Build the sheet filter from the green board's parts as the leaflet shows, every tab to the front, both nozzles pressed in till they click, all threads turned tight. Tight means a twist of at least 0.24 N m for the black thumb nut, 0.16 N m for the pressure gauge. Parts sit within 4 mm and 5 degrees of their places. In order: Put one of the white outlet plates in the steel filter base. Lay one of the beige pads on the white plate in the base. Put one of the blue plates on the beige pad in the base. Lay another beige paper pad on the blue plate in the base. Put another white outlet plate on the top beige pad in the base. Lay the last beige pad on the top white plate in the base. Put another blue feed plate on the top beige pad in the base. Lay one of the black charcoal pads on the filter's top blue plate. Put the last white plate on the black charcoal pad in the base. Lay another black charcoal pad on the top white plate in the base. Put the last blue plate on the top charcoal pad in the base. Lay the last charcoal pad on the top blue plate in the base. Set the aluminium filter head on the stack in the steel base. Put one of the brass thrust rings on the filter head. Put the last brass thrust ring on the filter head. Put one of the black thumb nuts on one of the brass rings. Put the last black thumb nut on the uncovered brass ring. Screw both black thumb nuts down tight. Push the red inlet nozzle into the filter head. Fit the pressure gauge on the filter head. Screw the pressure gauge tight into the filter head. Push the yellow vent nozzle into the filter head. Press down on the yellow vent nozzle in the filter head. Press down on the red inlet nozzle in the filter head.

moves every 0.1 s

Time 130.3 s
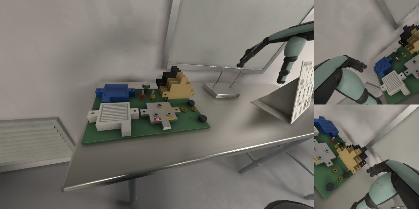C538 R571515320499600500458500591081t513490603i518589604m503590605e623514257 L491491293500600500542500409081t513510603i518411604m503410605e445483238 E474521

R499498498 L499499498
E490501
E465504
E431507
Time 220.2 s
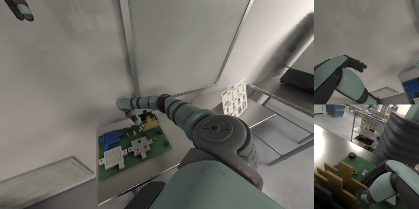C540 R478645363535590526540510409015t512525605i518553606m503553605e512580345 L437500319500600500572500431081t513510603i518411604m503410605e432489238 E454541

hold
Rt500504500i500496500m500497500
Rt500506500i500494500m500495500
Rt500506500i500493500
Rt500506500i500493500m500495500
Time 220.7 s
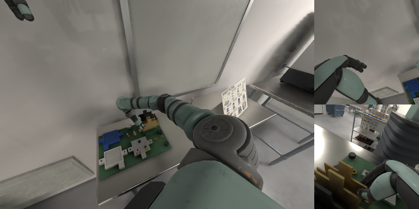C540 R478645363535590526540510409006t513530605i518548606m503550605e512580345 L437500319500600500572500431081t513510603i518411604m503410605e432489238 E454541

Rt500505500i500494499m500495500
Rm500495500
Rt500500499i500498499m500495500
Rt501508497i500494498m500499499
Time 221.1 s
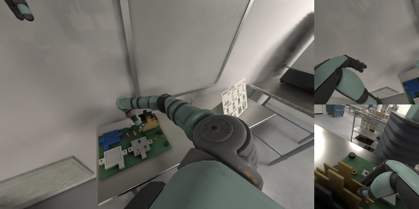C540 R478645363535590526540510409001t512531605i518545606m503545606e512580345 L437500319500600500572500431081t513510603i518411604m503410605e432489238 E454541

Rt501514495i499491497m500499498
Rt502518493i499489496m500498497
Rt502516494
Rm501496498
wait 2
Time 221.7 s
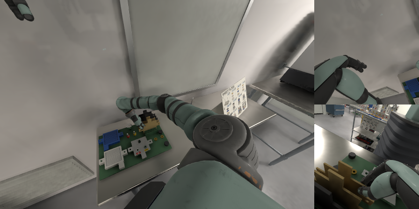C540 R478645363535590526540510409000t513533605i519544606m504546605e512580345 L437500319500600500572500431081t513510603i518411604m503410605e432489238 E454541

R501493498
R501486498
R502474497
R505464493502501500500
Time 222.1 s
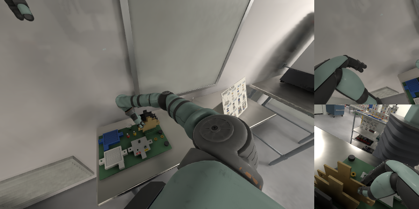C540 R478640363535590526541511409000t513533605i519544606m504545605e514576347 L437500319500600500572500431081t513510603i518411604m503410605e433489238 E454541

R518463487507505498500
R532466483513511496500
R541472486518515496500
R545479491522516496500
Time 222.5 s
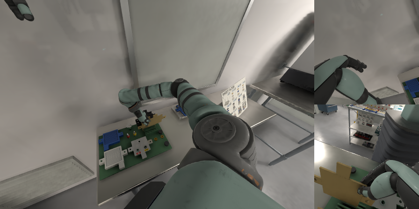C540 R490625358542583538529527408000t513533604i519544606m504546605e531564354 L437500319500600500572500431081t513510603i518411604m503410605e433489238 E454541

R546485497525516497500
R545489503527515498500
R544492508528513499500e539488496
R543494512529510500500
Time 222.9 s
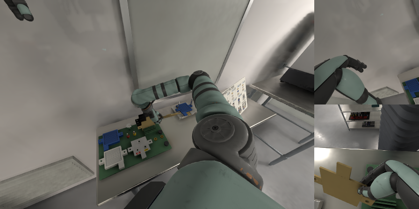C540 R510620360554562557511562422000t513533604i519544606m504546605e549556354 L437500319500600500572500431081t513510603i518411604m503410605e432489238 E454541

R543495517530506501500
R542497521529502502500
R540499523527498503500
R537501525524495504500
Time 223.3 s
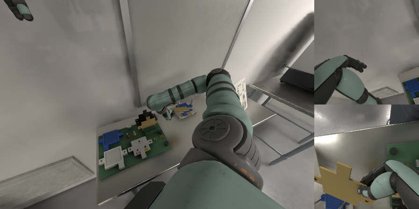C540 R529619370554535576505589456000t513533604i519544606m504546605e565551349 L437500319500600500572500431081t513510603i518411604m503410605e432489238 E454541

R533502526521492504500
R530503527518490503500
R527504528516487503500
R526505529513485503500
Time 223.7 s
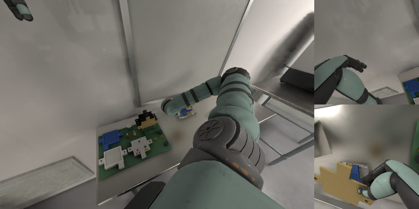C540 R541620384541514590504599483000t513533604i519544606m504546605e577548343 L437500319500600500572500431081t513510603i518411604m503410605e432489238 E454541

R526507532511484503500
R526509535509482503500
R524512537506481502500
R521515536504482502500
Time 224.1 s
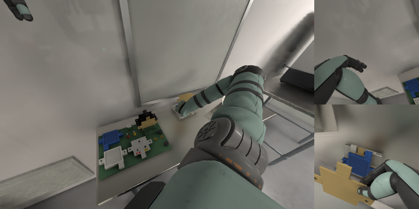C540 R551624400517502599501600498000t513533604i519544606m504546605e583544339 L437500319500600500572500431081t513510603i518411604m503410605e432489239 E454541

R515515525502487501500
R508513512500492500500
R503507504
R500501500t503515495i498489495
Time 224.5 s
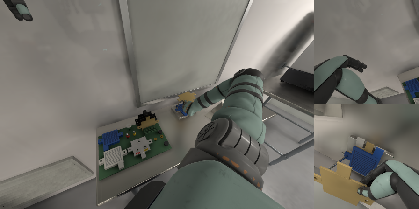C540 R555630408504501600500600499000t513533604i519544606m504546605e583547338 L436500319500600500572500431081t513510603i518411604m503410605e431489238 E454541

hold
hold
R500500498500500503500
R499502497499500507500
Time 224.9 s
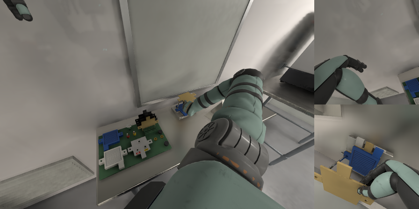C540 R555631408504501600499600499000t513533605i519544606m504546605e583547338 L436500319500600500572500431081t513510603i518411604m503410605e432489238 E454541

R498503496499501510500
R498504496499502512500
R499504496499501508500
R499504498
